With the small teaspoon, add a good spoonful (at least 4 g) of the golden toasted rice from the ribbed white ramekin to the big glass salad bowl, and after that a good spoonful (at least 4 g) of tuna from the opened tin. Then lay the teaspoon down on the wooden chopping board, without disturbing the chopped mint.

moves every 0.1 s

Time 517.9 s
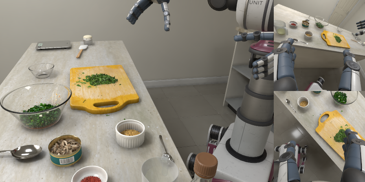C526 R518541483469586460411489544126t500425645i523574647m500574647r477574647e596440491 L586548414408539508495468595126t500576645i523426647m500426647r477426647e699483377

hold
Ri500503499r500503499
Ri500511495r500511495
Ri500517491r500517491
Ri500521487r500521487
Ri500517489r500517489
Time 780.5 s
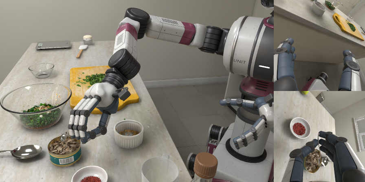C526 R475588370459550424442421480000t500489645i523507647m500506647r477506647e505544493 L583604411412545513492457590126t500576645i523426647m500426647r477426647e688539359

R500502501503498497500
R501504502506496494500
R502505503509494491500e503492495
R502507504512493489500e502499493
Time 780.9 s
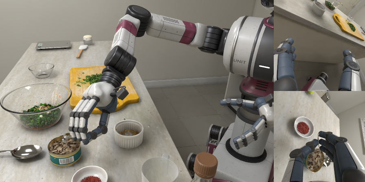C526 R475590371467559426437428471000t500489645i523507647m500506647r477506647e506542492 L583604411412545513492457590126t500576645i523426647m500426647r477426647e688539359

R502507503513491488500
R503508502513491488500
R500509499511492490500
R494510495510494494500
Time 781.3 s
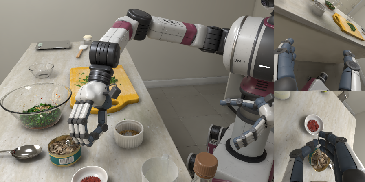C526 R476593372486575435431446452000t500489645i523507647m500506647r477506647e507545486 L583604411412545513491457590126t500576645i523426647m500426647r477426647e688539359

R485509491506497499500
R480507488503500503500
R482505490501501504500
R489503492500501504500
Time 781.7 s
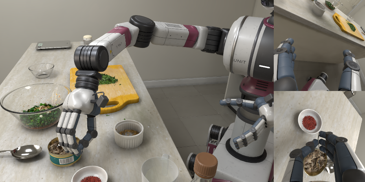C526 R469597368487579440433448447000t500489645i523507647m500506647r477506646e510549475 L583604411412545513491457590126t500576645i523426647m500426647r477426647e688539359

R494502496498502505500
R498501499495504506500
R501501501491506509500
R502503502489507512500
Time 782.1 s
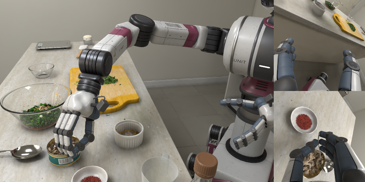C526 R468597367477573436435439454000t500489645i523507647m500506647r477506646e509547479 L583604411412545513492457590126t500576645i523426647m500426647r477426647e688539359

R503504502488507512500
R503503501488507512500
R504503501489506512500
R504502500490506513500
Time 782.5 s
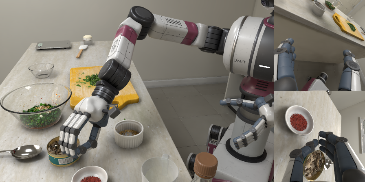C526 R469598368458556428445422471000t500489645i523507647m500506647r477506646e508543484 L583604411412545513492457590126t500576645i523426647m500426647r477426647e688539359

R503500500490507514500
R502498500490507516500
R504495500492506518500
R506493501495505519500
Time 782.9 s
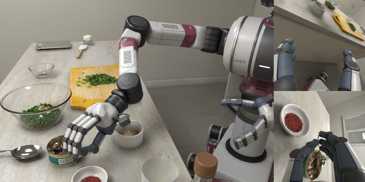C526 R470598368444538427459410485000t500489645i523507647m500506647r477506647e506552486 L583604411412545513491457590126t500576645i523426647m500426647r477426647e688539359

R508493501498504519500
R507493500500503519500e501509493
R505495500503502519500
R504496501506501519500
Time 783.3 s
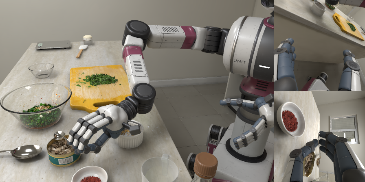C526 R473594368431518430487402488000t500489645i523507647m500506647r477506647e506555483 L583604411412545513491457590126t500576645i523426647m500426647r477426647e688539359

R504495501507500517500
R504496501506500513500
R502498500504501508500
hold
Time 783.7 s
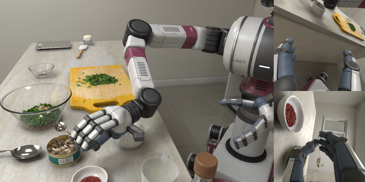C526 R474593368428510431506402480000t500489645i523507647m500506647r477506647e507554480 L583604411412545513492457590126t500576645i523426647m500426647r477426647e688539359

R500499500500500501500
hold
hold
hold
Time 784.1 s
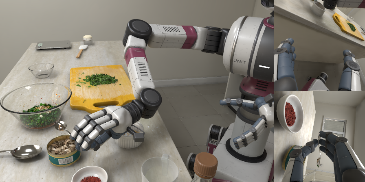C526 R474592368428509431507402480000t500489645i523507647m500506647r477506647e507554480 L583604411412545513492457590126t500576645i523426647m500426647r477426647e688539359

hold
hold
R501498500499500496500
R502496500497499492500
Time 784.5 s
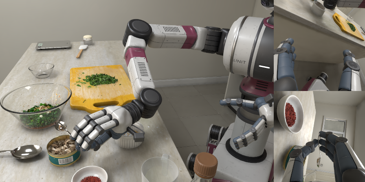C526 R474592368428510431505402480000t500489645i523507647m500506647r477506647e507553481 L583604411412545513491457590126t500576645i523426647m500426647r477426647e688539359

R503492500495498488500
R503490500494498484500
R502489500493499483500
R502490500493498483500
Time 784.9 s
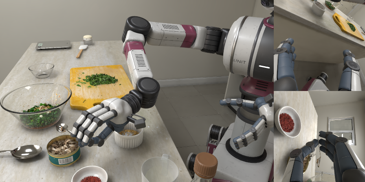C526 R475589368432518428488402487000t500489645i523507647m500506647r477506647e506551485 L583604411412545513492457590126t500576645i523426647m500426647r477426647e688539359

R501490501494498483500e497497513
R500490502494498482500e497498513
R499491502493498482500
R498491502493498483500
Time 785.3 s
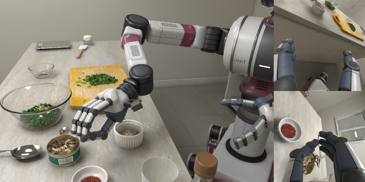C526 R476585369441528424460408497000t500489645i523507647m500506647r477506647e505550490 L583604411412545513492457590126t500576645i523426647m500426647r477426647e688539359

R497492502494498483500
R496492502494498483500
R495492503493498483500
R495493503493498483500
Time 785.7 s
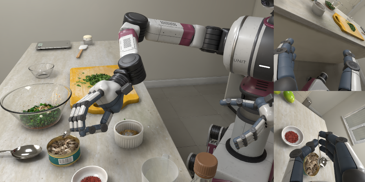C526 R475582370451534420439421504000t500489645i523507647m500506647r477506647e504548495 L583604411412545513492457590126t500576645i523426647m500426647r477426647e688539359

R494494503494498483500
R494495503494498483500
R494495504493498483500e499499509
R493496504493499482500e499499508
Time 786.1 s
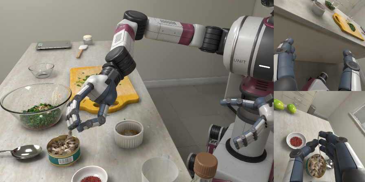C526 R472579371463537415421440509000t500489645i523507647m500506647r477506647e504547499 L583604411412545513492457590126t500576645i523426647m500426647r477426647e688539359

R491497504494498482500e500496505
R492498503494498483500e501492503
R493497503494499486500
R495499503496499490500
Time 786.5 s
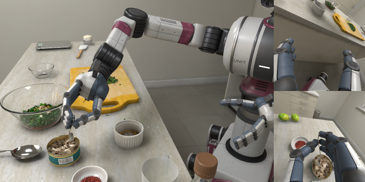C526 R469579372473537411409459511000t500489645i523507647m500506647r477506647e504545500 L583604411412545513492457590126t500576645i523426647m500426647r477426647e688539359

R497500501498499494500
hold
R500501500
hold
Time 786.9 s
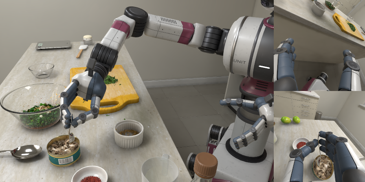C526 R468578372476536410406466511000t500489645i523507647m500506647r477506647e504544500 L583604411412545513492457590126t500576645i523426647m500426647r477426647e688539359

hold
R500506501499499499500
R499512501498497498500
R499514500501497499500
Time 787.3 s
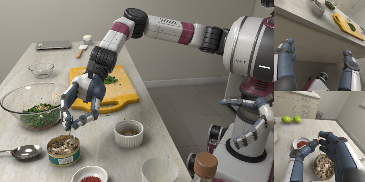C526 R468581373478536409406468510000t500489645i523507647m500506647r477506647e504547501 L583604411412545513492457590126t500576645i523426647m500426647r477426647e688539359

R500513497505497501500
R504510492511498504500
R505509489516499506500
R502507488518500508500
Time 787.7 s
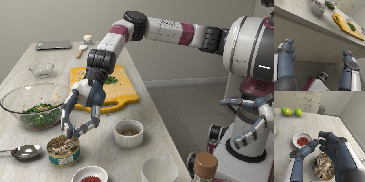C526 R469585371480545413407464503000t500489645i523507647m500506647r477506647e504547495 L583604411412545513491457590126t500576645i523426647m500426647r477426647e688539359

R499510490518501508500
R496511491518501507500
R495511491519500507500
R494512492519500507500
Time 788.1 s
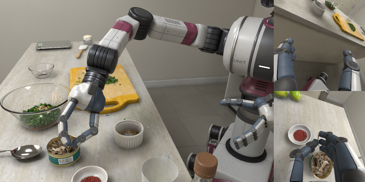C526 R468590366473566430412454491000t500489645i523507647m500506647r477506647e509543482 L583604411412545513491457590126t500576645i523426647m500426647r477426647e688539359

R491513493518500508500
R485513495516501508500
R480511496513501507500
R485508497509501505500
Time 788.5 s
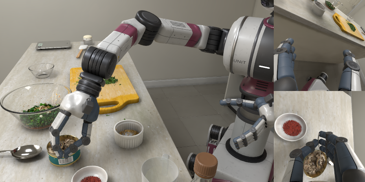C526 R462596364465577446417448480000t500489645i523507647m500506647r477506646e515545468 L583604411412545513491457590126t500576645i523426647m500426647r477426647e688539359

R493504499504501504500
R498502500500502506500
R500501500498504508500
R502502500496506512500
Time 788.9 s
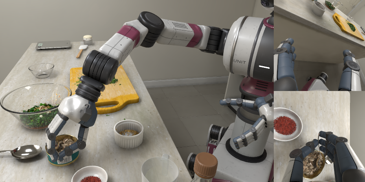C526 R460597364459576450420443480000t500489645i523507647m500506647r477506646e516544466 L583604411412545513491457590126t500576645i523426647m500426647r477426647e688539359

R503503500495507516500
R503503500494508517500
R503503499494508517500
R503503499495507517500
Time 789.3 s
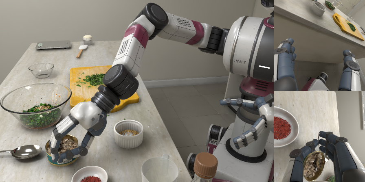C526 R461598364436558450436424494000t500489645i523507647m500506647r477506646e519537465 L583604411412545513492457590126t500576645i523426647m500426647r477426647e688539359

R503501499496507517500
R504499499497507518500
R504497498498507519500
R506495497501506519500
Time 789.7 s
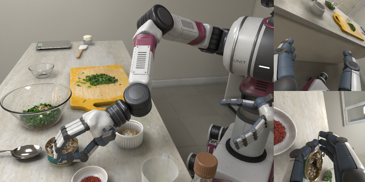C526 R462598364420540454454411502000t500489645i523507647m500506647r477506646e523538459 L583604411412545513491457590126t500576645i523426647m500426647r477426647e688539359

R508495498505504518500
R508494498508503517500
R506494498510503516500
R505495498512502515500
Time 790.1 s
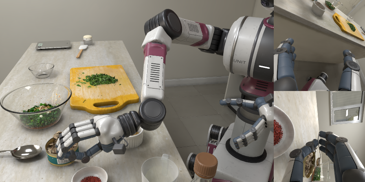C526 R465594363409519462481402495000t500489645i523507647m500506647r477506646e529540451 L583604411412545513491457590126t500576645i523426647m500426647r477426647e688539359

R504496499514501513500
R504497500512500511500
R503497500509500508500
R502499500505500505500
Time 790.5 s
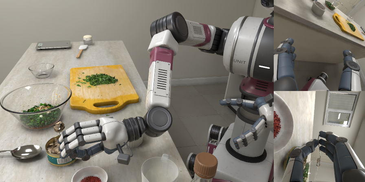C526 R466593363407511465496402480000t500489645i523507647m500506647r477506646e533541447 L583604411412545513491457590126t500576645i523426647m500426647r477426647e688539359

hold
R500500500
hold
hold
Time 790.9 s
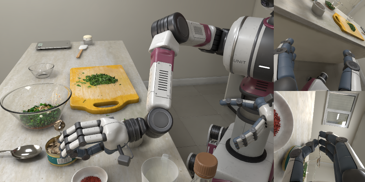C526 R466593363407509465499403477000t500489645i523507647m500506647r477506646e534541446 L583604411412545513491457590126t500576645i523426647m500426647r477426647e688539359

R499494502
R497488504
R494482508500501500500
R492478511
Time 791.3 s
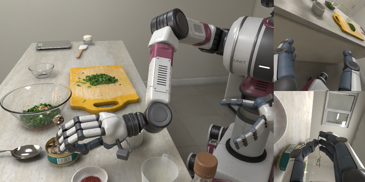C526 R465588364406509466499403477000t500489645i523507647m500506647r477506646e533537448 L583604411412545513492457590126t500576645i523426647m500426647r477426647e688539359

R490476514500501500500
R488477517
R484481522500502501500
R481486526
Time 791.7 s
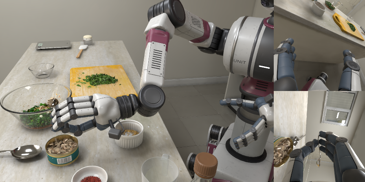C526 R461580370406509467499403477000t500489645i523507647m500506647r477506646e530530455 L583604411412545513492457590126t500576645i523426647m500426647r477426647e688539359

R479492529500502501500e486491522
R478496531500502501500
R477499532500503501500
R477500533501503501500
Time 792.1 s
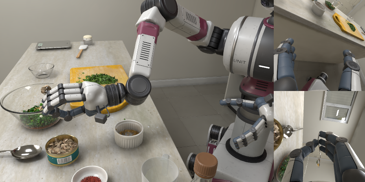C526 R452577383405507469500403477000t500489645i523507647m500506647r477506646e525526464 L583604411412545513492457590126t500576645i523426647m500426647r477426647e688539359

R476500533
R476500533499502500500
R478501531496503498500
R480500527493503495500
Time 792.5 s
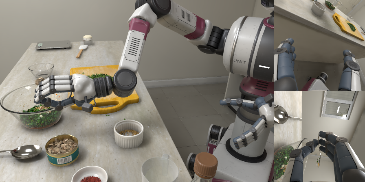C526 R442577397404507473499402478000t500489645i523507647m500506647r477506646e520525473 L583604411412545513492457590126t500576645i523426647m500426647r477426647e688539359

R485500521489503492500
R489500515486503490500
R493501509485503489500
R494501507485503489500
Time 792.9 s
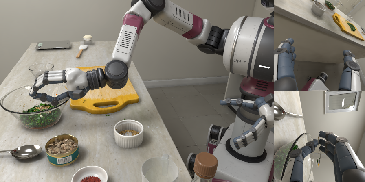C526 R436577405404515475485401498000t500489645i523507647m500506647r477506646e516524482 L583604411412545513492457590126t500576645i523426647m500426647r477426647e688539359

R495501506485502489500e492503518
R495500506484502489500e491505519
R495500506484503489500
R495500506485503490500
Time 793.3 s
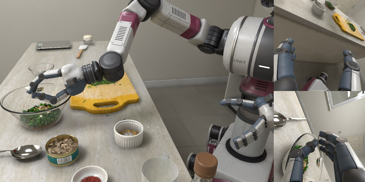C526 R434578408407525474469407521000t500489645i523507647m500506647r477506646e513526489 L583604411412545513492457590126t500576645i523426647m500426647r477426647e688539359

R494500506485503490500
R494500508484504490500
R493499508484505491500
R493499509485505491500
